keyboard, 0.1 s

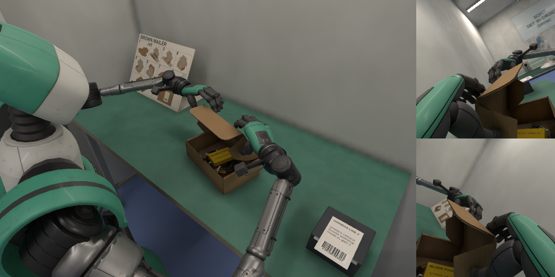R 76 493 599, -31 69 66, -10 -71 70, 63, tips 15 7 125, 21 85 125, 4 85 125, -12 85 122, -27 87 110. L -20 491 738, 48 68 -56, -60 72 36, 63, tips 15 -7 125, 21 -86 126, 4 -85 125, -13 -86 122, -28 -88 109. Base. Camera 668, -3 63 77, 100 5 0

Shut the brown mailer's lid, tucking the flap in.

R> a7 f7 s4 i2 q1 l3 x18 thumb 0 1 0 L> a7 f7 s4 i2 e1 l3 x16 thumb 0 -3 0 index 0 1 0 middle 0 2 0 ring 0 3 0 little 0 3 0
